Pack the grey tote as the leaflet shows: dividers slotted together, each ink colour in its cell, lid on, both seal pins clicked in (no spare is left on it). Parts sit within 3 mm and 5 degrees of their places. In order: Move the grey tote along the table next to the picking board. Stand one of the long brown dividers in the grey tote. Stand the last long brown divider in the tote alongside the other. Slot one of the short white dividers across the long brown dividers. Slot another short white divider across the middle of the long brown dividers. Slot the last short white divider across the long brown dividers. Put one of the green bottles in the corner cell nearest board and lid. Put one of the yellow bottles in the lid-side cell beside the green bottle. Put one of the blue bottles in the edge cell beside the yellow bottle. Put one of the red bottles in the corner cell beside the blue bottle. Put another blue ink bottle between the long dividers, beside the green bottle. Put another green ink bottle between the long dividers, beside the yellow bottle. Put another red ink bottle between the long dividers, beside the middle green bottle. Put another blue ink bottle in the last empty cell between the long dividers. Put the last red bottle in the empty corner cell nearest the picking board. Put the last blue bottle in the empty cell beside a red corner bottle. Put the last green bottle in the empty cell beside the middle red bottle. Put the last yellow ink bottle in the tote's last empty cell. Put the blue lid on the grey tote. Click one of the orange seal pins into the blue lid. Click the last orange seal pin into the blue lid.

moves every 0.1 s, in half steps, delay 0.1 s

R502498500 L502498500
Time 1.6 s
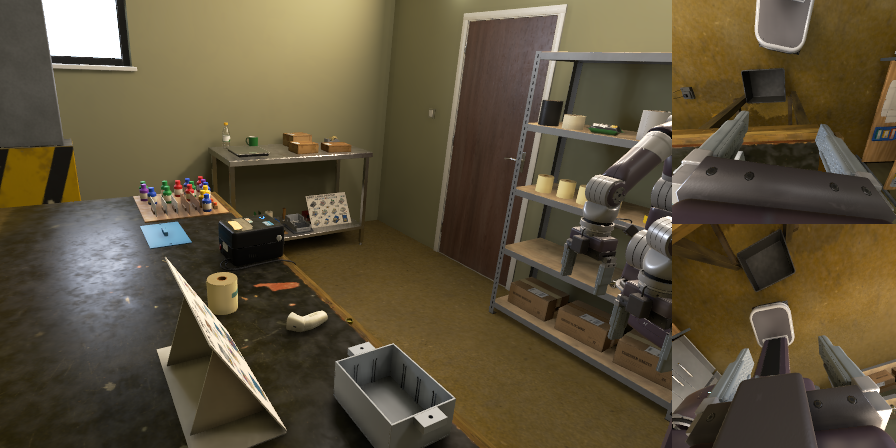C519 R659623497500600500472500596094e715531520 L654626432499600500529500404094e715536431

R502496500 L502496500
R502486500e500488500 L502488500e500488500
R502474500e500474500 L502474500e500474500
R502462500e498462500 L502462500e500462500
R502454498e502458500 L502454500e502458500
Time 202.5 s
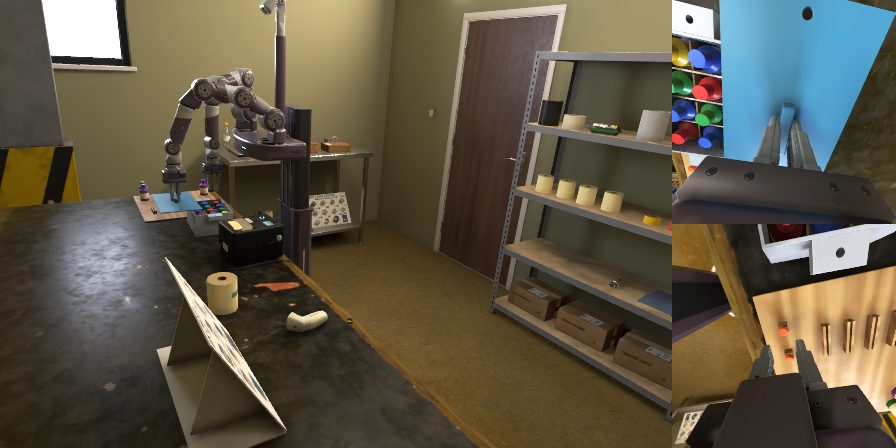C519 R357661805501600500412501452034e364535814 L336652724498600499412498453015e369534737

L518498519
L509500509
L505500504
hold
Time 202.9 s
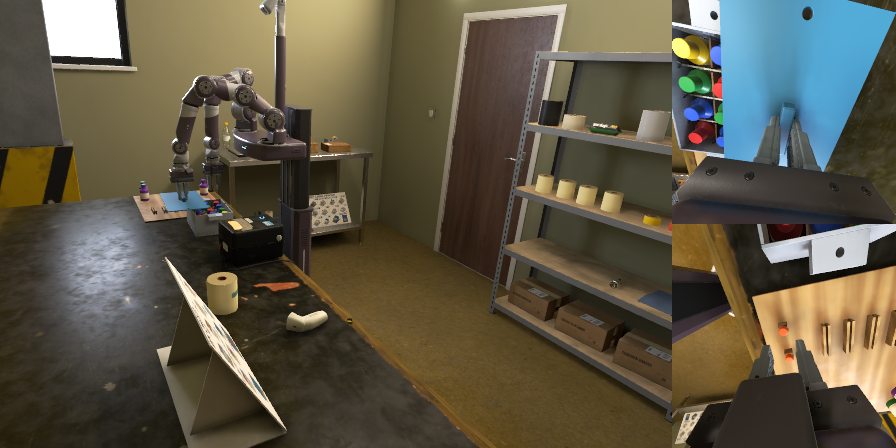C519 R357661804501600500412501452034e364535814 L341652729499600500411499455015e369532740

hold
hold
L526502515
L552508531
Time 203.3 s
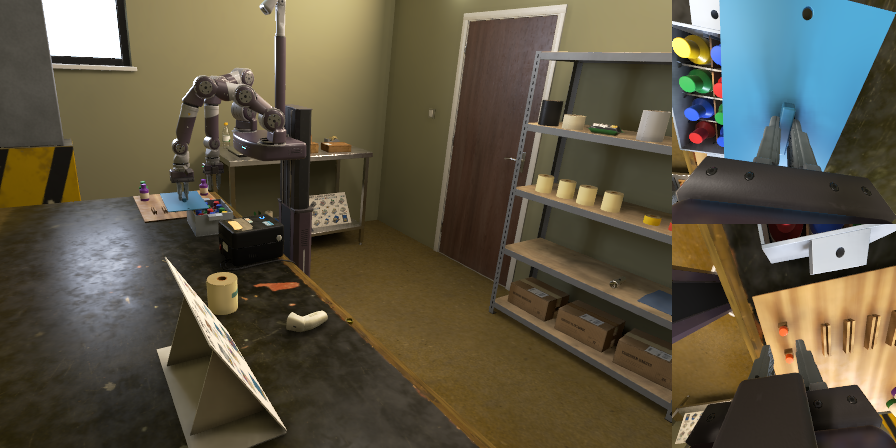C519 R357661805501600500412501452034e364535814 L341652730499600500411499455015e369532740

L571510542
R503504504500498500494 L575510546503498499500
R504530506 L577510547
R504556506499498502500 L571512542
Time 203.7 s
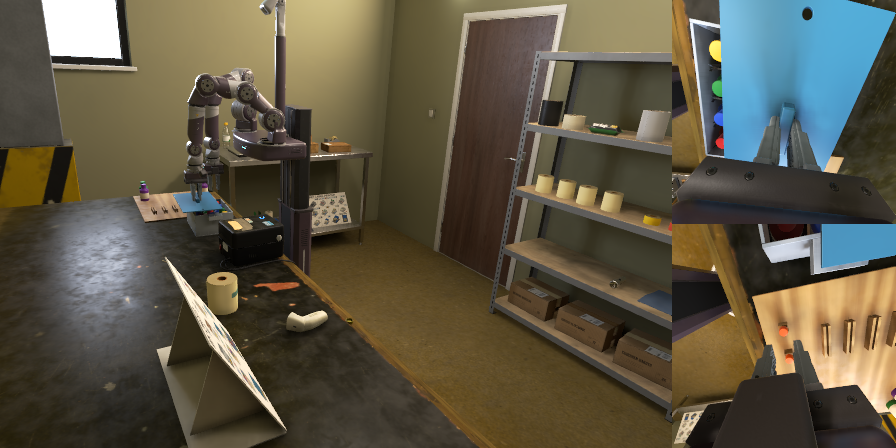C519 R357662805501600500413501452028e364535814 L355655738499600501411499454015e371530742

R502560505 L549512527
R501548503501500503500 L526512515
R500542500e485540480 L514510509500500500500
R501540498 L510510507
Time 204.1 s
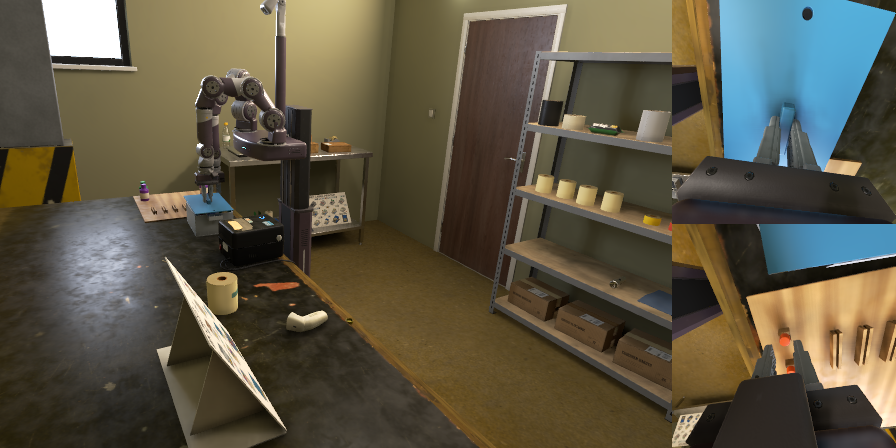C519 R357674806501600501413501451028e362546812 L364658743499600501411500454015e375532746

R502538501497500501500 L506512505
R502530501497500501472e478530476 L505512503
R501516503 L504512502
R502506501 L500510500
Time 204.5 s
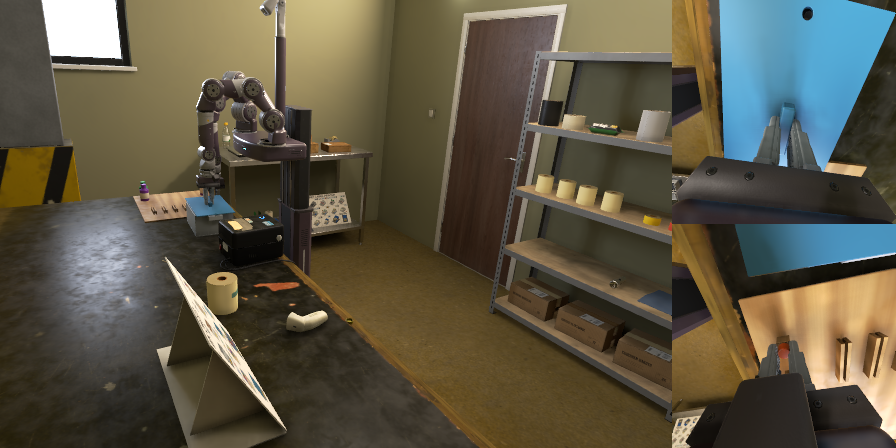C519 R357681805500600500413500451016e360554809 L365661744499600500411499454015e376535747

Re483506479
Re473508463
hold
hold
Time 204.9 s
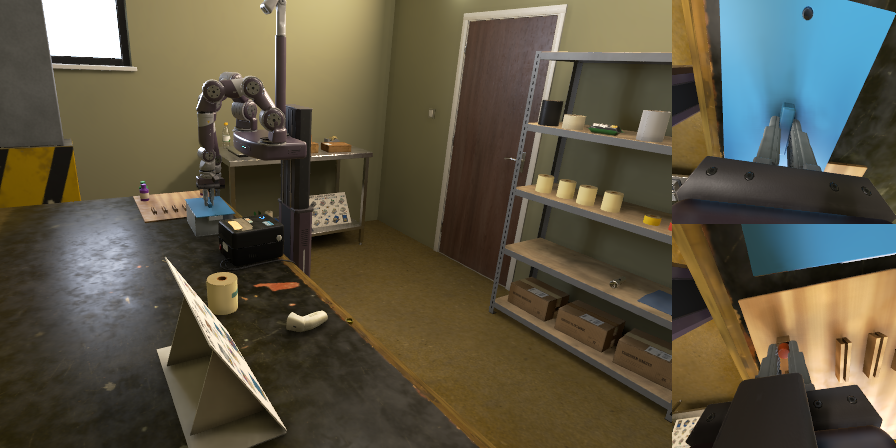C519 R357681805500600500413500451016e356553804 L365662744499600500411499454015e376537747

hold
hold
hold
hold
